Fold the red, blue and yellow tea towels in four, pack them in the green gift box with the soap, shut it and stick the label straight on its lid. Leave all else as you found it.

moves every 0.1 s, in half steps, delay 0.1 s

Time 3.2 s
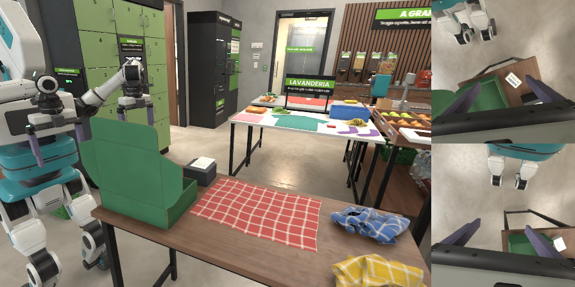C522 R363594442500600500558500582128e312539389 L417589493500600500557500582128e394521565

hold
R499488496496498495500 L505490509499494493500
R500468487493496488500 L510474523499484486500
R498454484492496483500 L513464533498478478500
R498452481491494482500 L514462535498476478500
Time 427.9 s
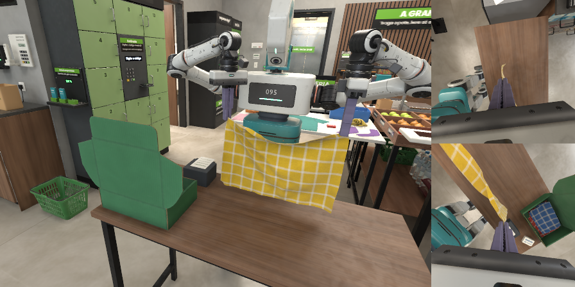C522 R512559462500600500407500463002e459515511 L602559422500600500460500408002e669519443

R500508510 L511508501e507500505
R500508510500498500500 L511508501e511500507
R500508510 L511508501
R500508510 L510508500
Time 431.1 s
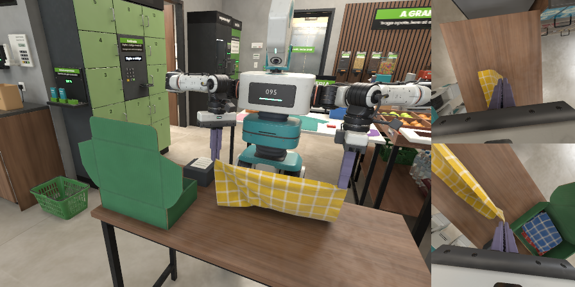C522 R501593441498600494405496468002e458531505 L595592398498600494460494408002e663530437

R488522471492500503500 L488524471491498505500
R488522471492500503500 L488524471491500505500
R488524471491500505500 L487522470491500505500
R487524470491500505500 L488522471491500505500
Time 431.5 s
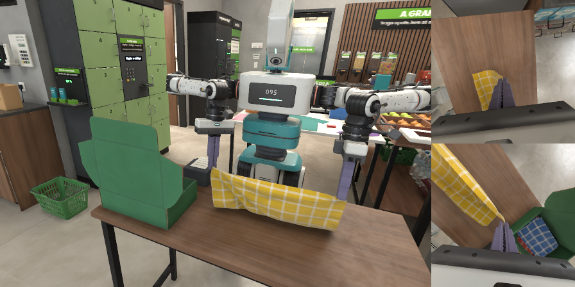C522 R498598434495599487406491468002e459534504 L592598391495599488460487409002e661532436

R487522470490500503500 L488522471490500503500
R488522471490500503500 L488524471490500503500
R488524471491500505500 L487524470491500505500e491504495
R488522471491500505500 L488522469491500505500
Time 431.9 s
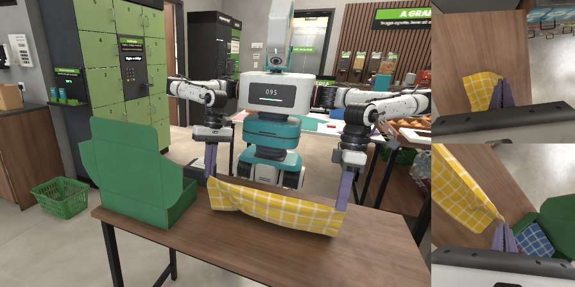C522 R495603428492598481406487469002e459536503 L590603385493598482461480410002e660534435

R488514471489498506500 L489514470489500506500
R487506470488496507500 L488506471487500505500
R487502470486494508500 L487500470485500507500
R489502473486494508500 L487502474485500507500
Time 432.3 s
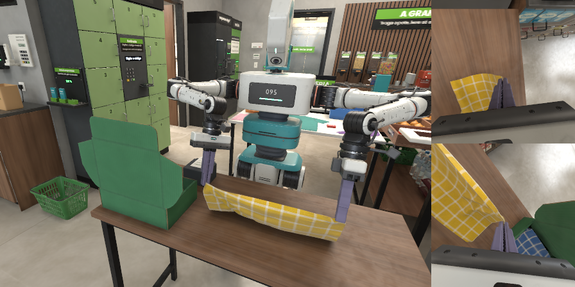C522 R493606421488596473407480469002e460538502 L587606378489596474462472412002e659535434

R492500483491496505500 L493502485
hold
R500500500
L500500500
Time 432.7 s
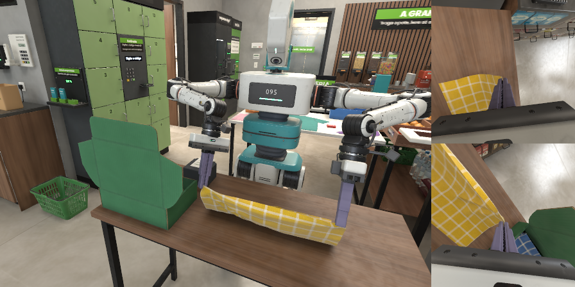C522 R491606417486593467409475468002e459538503 L585607375486594468463465414002e659536434

R500500500501500502500
hold
hold
R496500488492496503500 L495500487492500503500
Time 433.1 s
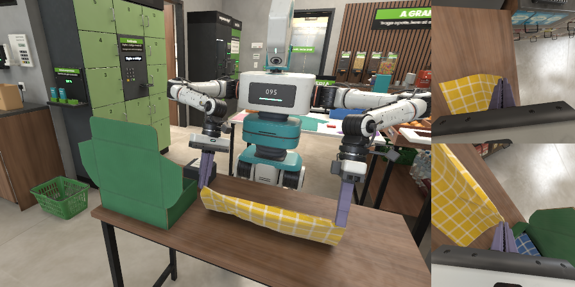C522 R491606417485593467409474468002e460538502 L585607375486594468463465414002e659536434

R489502476488494507500 L489502473487500505500
R487504470486494508500 L487502470485500507500
R488502471486494508500 L488500471485500507500
R493500485 L493500485
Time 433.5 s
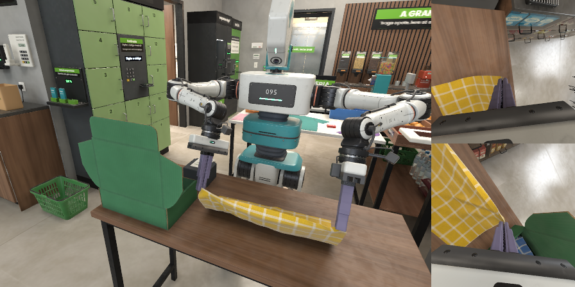C522 R489607412482589459412467466002e459540503 L583607369483590460464456418002e659538434

L499500496
R499500498
hold
hold
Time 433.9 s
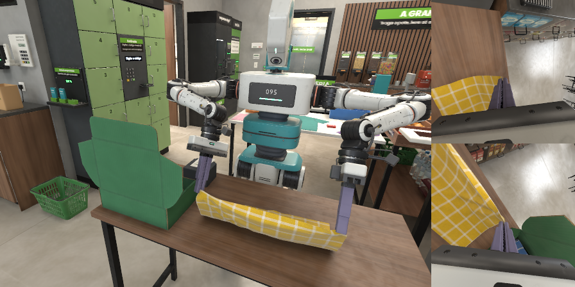C522 R488607411482588457412465466002e459540503 L583607368482589458465454419002e659538434

hold
hold
hold
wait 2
R502502506500496503500 L505502513498498501500
